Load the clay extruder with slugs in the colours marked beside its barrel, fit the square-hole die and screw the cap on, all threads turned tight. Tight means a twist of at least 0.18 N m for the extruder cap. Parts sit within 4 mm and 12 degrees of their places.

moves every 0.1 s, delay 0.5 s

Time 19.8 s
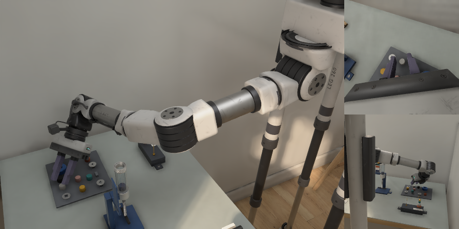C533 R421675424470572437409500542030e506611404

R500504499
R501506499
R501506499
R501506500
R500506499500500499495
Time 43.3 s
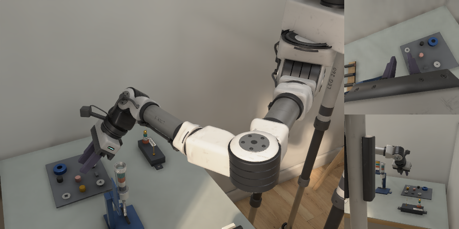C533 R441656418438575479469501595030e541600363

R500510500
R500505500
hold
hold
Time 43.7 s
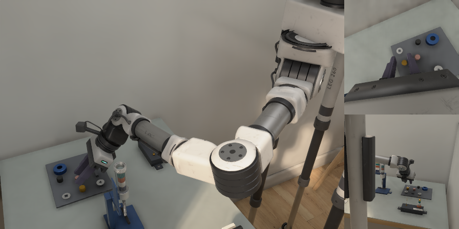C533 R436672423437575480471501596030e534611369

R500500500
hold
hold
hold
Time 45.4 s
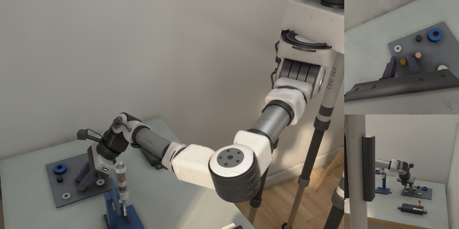C533 R436676423437575480471501596030e535614369

hold
R500500500500500500495
hold
R500500500500500500495
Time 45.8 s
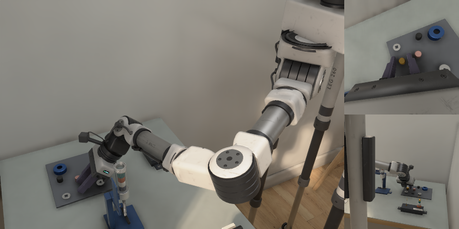C533 R436679423436575481472500596030e534614369

hold
R500500500500500500495
hold
hold
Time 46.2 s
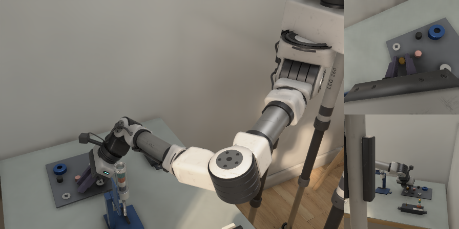C533 R436679423436575481471500596020e534615370

R501488500
R502475499500499500500
R506459495
R511451491500498500500
R519449485e518470484
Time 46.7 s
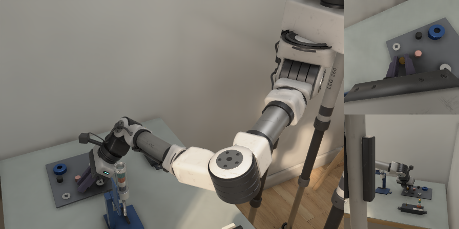C533 R436679423436575481471500596017e535615370

R524451481500498500500e525468481
R527452478500498500500
R528452478
R528452478500498499500
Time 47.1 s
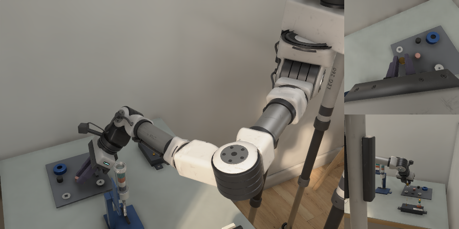C533 R439665421436574480470500595017e537608366

R528453477
R529454477500498500500
R531458475500498500500
R534469473500498500500
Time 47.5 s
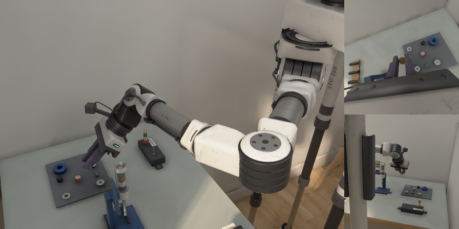C533 R449645413437574479468500595017e548596359

R534483472
R525502479500499500500
R513516488500499500500e520506497
R504518496e505506500
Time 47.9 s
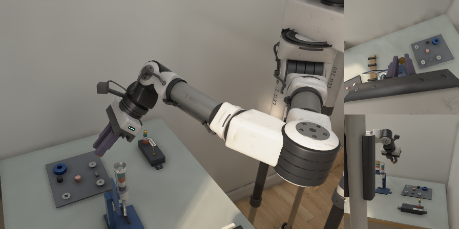C533 R461626404437575477465500594017e563586354

R501511498e500503501
R500504500
hold
hold
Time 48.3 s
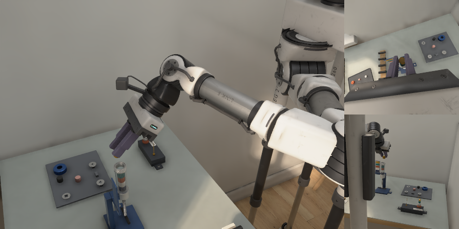C533 R471625395438574476464499593017e577587351

hold
R499503500500499499500
R499507500
R499508501
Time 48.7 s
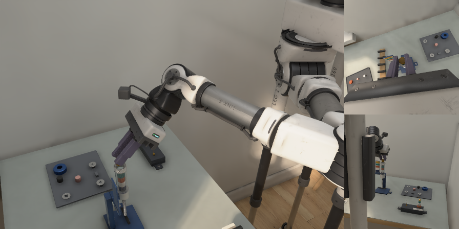C533 R471628395438574476464500593017e578587351

R500506500500500500513
hold
hold
R500501500
hold
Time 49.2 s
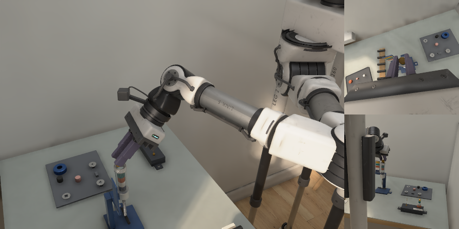C533 R471630395439575475463500593017e577588351

hold
hold
R498489502501501497506
R493481505501502494500
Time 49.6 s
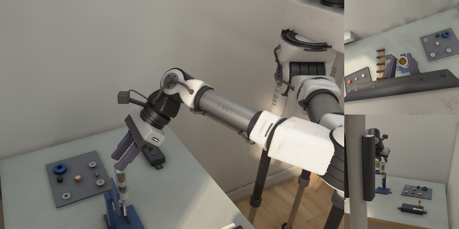C533 R471631395439575475463500593030e577589351

R477487512502503490500
R463503518503504487500
R455520521504505486500
R457531521505505486500
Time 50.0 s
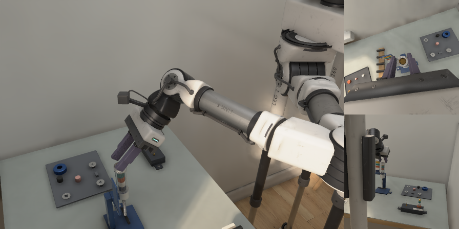C533 R471631395439575476463500593030e577589351

R460538520505505486500
R462541519504504485500
R463543518504504485500
R464543518504505486500
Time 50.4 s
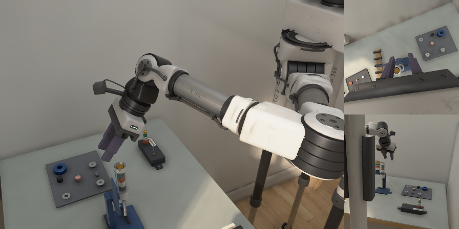C533 R458629401452586482469502595036e558583356

R465544517504505486500
R466543517504505486500
R472543514504504487500
R481541510503504489500
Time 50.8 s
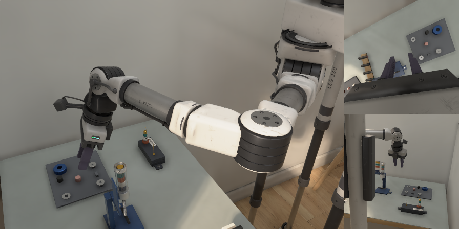C533 R445643408468594489474502597036e542588363

R490537505502503491500
R496530502502502493500
R500520500501501496500
R500511499
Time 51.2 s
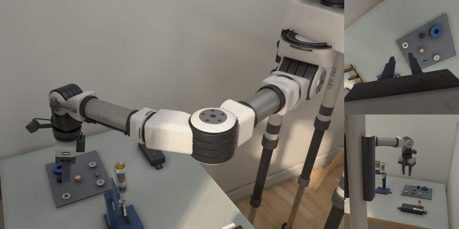C533 R430663416489599497482501598036e519598381

R500505500
R500502500500500500500
R500501500
hold
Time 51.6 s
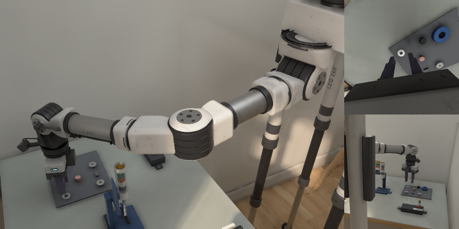C533 R427675417500600500485500599036e513604389

hold
hold
R500501499
R500504499
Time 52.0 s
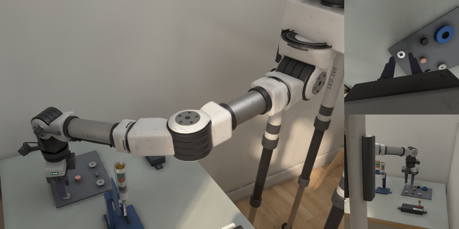C533 R427676417500600500485500599036e513605390

R500506499
R500506500
R500506500
R500506500
R500506499
R500506499
